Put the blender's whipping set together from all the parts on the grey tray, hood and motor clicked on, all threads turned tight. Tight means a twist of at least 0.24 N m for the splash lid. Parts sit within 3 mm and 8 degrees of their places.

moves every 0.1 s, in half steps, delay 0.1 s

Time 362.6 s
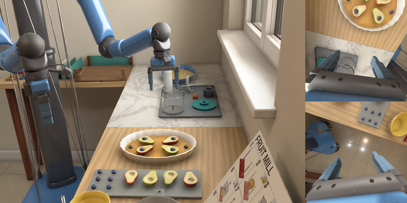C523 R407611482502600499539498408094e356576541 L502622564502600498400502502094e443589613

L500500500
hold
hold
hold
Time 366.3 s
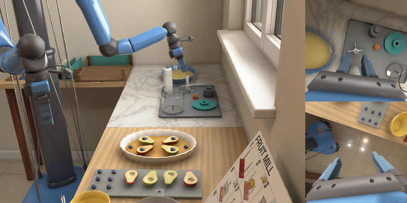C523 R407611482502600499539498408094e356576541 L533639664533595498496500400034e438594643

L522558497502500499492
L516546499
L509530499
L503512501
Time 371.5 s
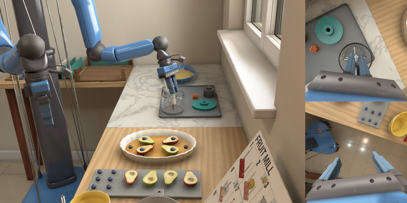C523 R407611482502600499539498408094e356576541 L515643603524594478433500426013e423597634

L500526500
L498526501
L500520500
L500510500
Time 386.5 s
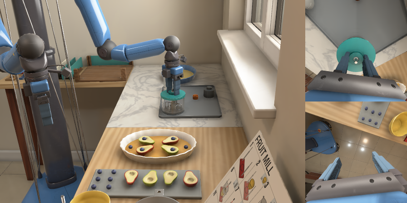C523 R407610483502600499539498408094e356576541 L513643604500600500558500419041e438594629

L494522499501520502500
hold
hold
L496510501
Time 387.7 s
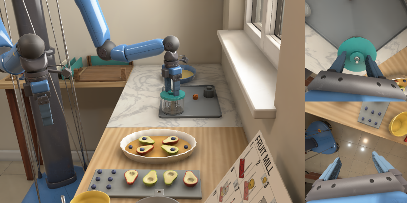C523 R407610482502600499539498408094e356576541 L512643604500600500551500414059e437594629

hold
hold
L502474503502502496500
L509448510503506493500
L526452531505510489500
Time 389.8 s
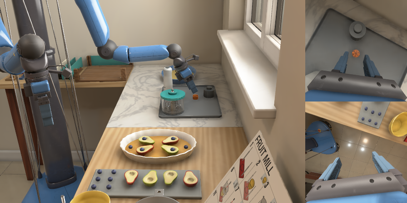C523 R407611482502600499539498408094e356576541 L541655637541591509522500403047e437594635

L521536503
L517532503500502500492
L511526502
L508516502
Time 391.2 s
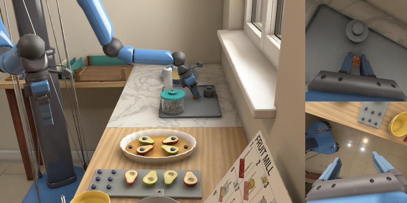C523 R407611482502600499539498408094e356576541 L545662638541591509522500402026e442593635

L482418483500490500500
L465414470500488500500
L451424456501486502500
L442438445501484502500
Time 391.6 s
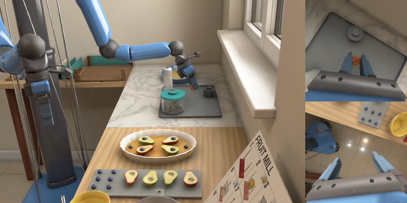C523 R407611482502600499539498408094e357576541 L540644633541591512530500405026e436595634

L434452438500484500500
L429460434500486500500
L428464433500486500500
L428466433500486500500
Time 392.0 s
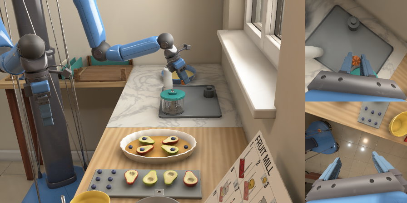C523 R407611482502600499539498408094e357576541 L525634618539590518541500409026e427596632

L429472434501486502500
L437482439499488503500
L455500455498490501500
L473514475
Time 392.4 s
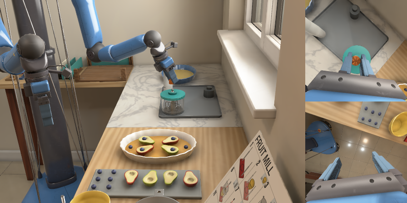C523 R407611482502600499539498408094e357576541 L511628605537591521549500413026e423597631

L488518489500498500500
L498514497
L500510500
L500506500
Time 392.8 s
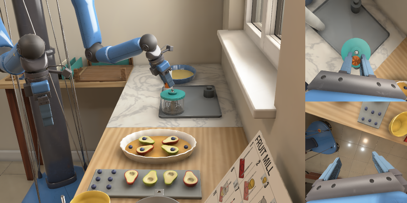C523 R407611482502600499539498408094e357576541 L509632602536591522551500414026e422597631

hold
hold
hold
L509502506
L518502509
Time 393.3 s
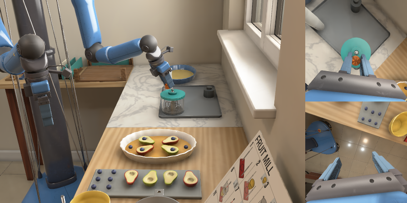C523 R407611482502600499539498408094e356576541 L509633602537591522551500414026e422597631

L521502510
L518504509
L514504507
L508504504
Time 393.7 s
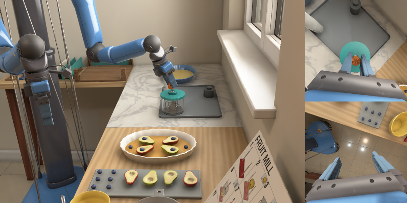C523 R407611482502600499539498408094e356576541 L514634605536591522551500414026e424597630

L503506501
L500508500
L498508501
L498508501
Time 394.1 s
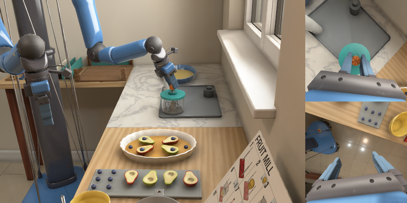C523 R407611482502600499539498408094e356576541 L514635605536591522551500414026e424597631

L500504500498500501500
hold
L500500500
hold
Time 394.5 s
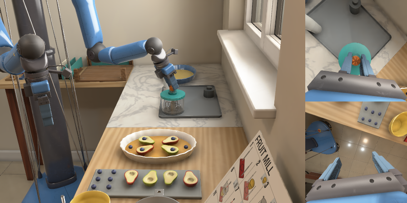C523 R407611482502600499539498408094e356576541 L514636605536591521551500414026e424597631

hold
L500504500
L500508500
L500510500
L498508501500500500520
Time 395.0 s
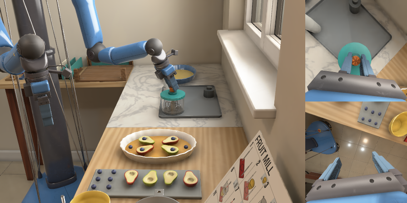C523 R407611482502600499539498408094e356576541 L514638605536591521551500414026e424597631

hold
hold
hold
hold
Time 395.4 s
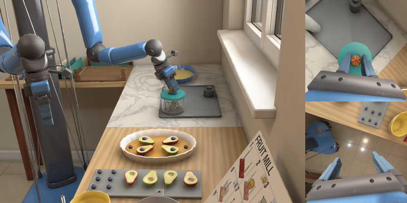C523 R407611482502600499539498408094e356576541 L514638605536591521551500414046e424597631

hold
hold
hold
L504474502500502500500
L510450508
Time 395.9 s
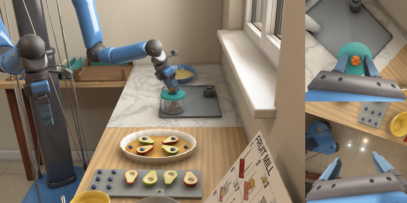C523 R407611482502600499539498408094e356576541 L515636605536591521550500414046e424597631

L527454523500504500500
L547472541500508500500
L564494556502510499500
L574516563502510499529
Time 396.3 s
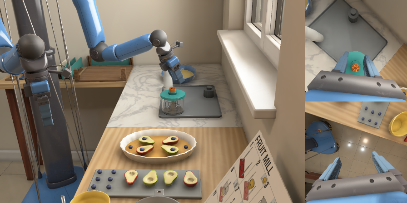C523 R407611482502600499539498408094e356576541 L524630613537591519546500411046e430596630

L577526564500510500500
L575532565500510500500
L575534565502510499500
L575534565502510499500
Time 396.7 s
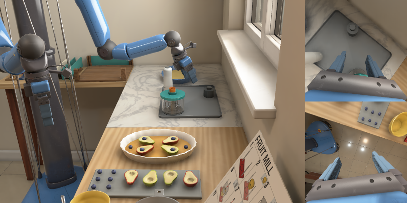C523 R407611482502600499539498408094e356576541 L543637630539591516538501407075e440594632

L576536562500512500500
L572538557499512498500
L556536544501508497500
L538532528502504499500
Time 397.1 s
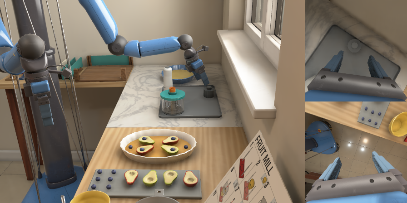C523 R407611482502600499539498408094e356576541 L555645641540591514531500405075e452589635

L521522513500502500500
L508510504
hold
hold
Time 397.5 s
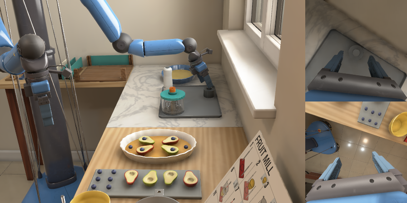C523 R407611482502600499539498408094e356576541 L558648643540591513531501405075e455588636

L500500500
hold
L503504501
L508520502
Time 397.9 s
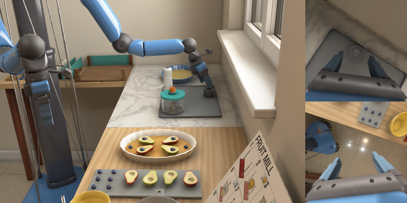C523 R407611482502600499539498408094e356576541 L559649643540591513531500405075e455588636

L513538505
L519546507499500498500
L521546505499500498492
L515534504
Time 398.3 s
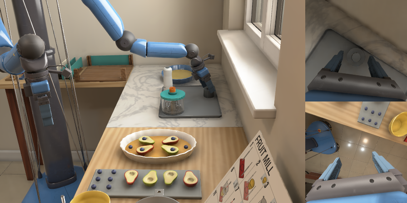C523 R407611482502600499539498408094e356576541 L562658644540591513531500405075e461584636

L509520503
L503510501
hold
hold
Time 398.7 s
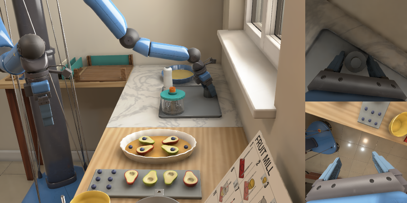C523 R407611482502600499539498408094e356576541 L563661644541590513531500405067e464583637

L498498501500502500460
L498500501500502500460
L500500500500500500460
L500500500500500500490
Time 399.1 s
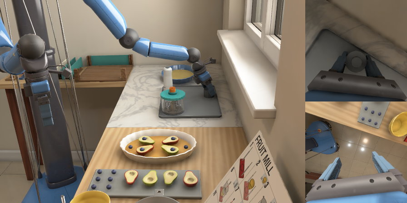C523 R407611482502600499539498408094e356576541 L563661644541590513530500405054e463583637

L500500500500500500490
L500500500500500500490
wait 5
L492474496
L484446487501502497500
L468430474501504494500
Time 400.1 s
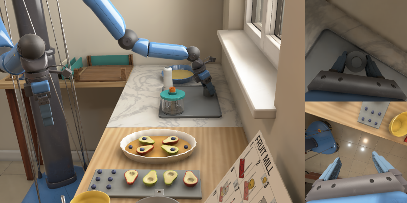C523 R407611482502600499539498408094e356576541 L561653642542590512529500404054e459586636

L451428463501506494500
L442430457502506496500
L439436452502506496500
L435444450501508494500
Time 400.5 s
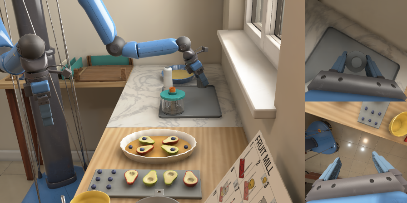C523 R407611482502600499539498408094e356576541 L550640633545588512525500403054e444592634

L434448448501508494500
L432454445499506496500
L428460443499506496500
L425468442501506494500
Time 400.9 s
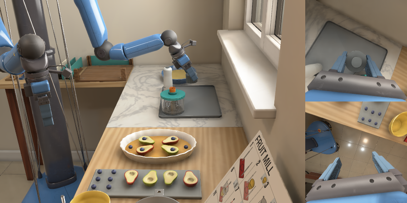C523 R407611482502600499539498408094e357576541 L535630621550586510520500402054e429596633

L424476440501506494500
L424484440501506494500
L429492444499506496500
L445500458501506497500
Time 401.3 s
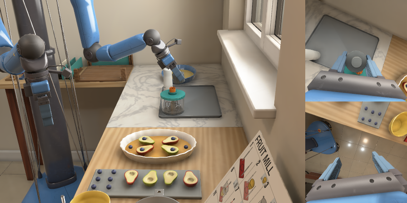C523 R407611482502600499539498408094e357576541 L518626608554584508515500401054e417597635

L464508471
L483512485
L495514496
L500510500
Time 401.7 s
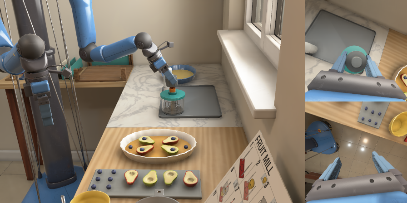C523 R407611482502600499539498408094e356576541 L514628604554584508514500401054e414597637

L500506500
L500502500
hold
hold
L500508500
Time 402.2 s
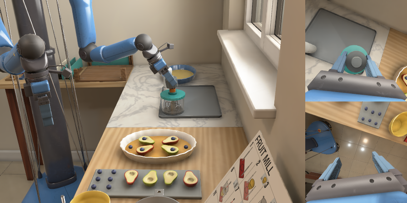C523 R407611482502600499539498408094e356576541 L514629604554584508514500401054e413597637

L500518500
L498524501
L498524501499500498500
L500518500
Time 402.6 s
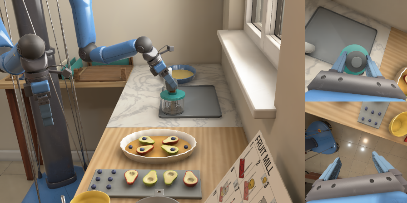C523 R407611482502600499539498408094e356576541 L514633604554584508514500401054e412597637

L500512500
L504508499
L507506500499500503500
L506506501498500508500
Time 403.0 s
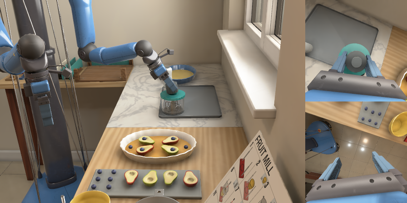C523 R407611482502600499539498408094e356576541 L514636604554584507514500401054e413597637

L506508501499500513500
L503510501498500516500
L502508499498500516500
L502504499498500511500
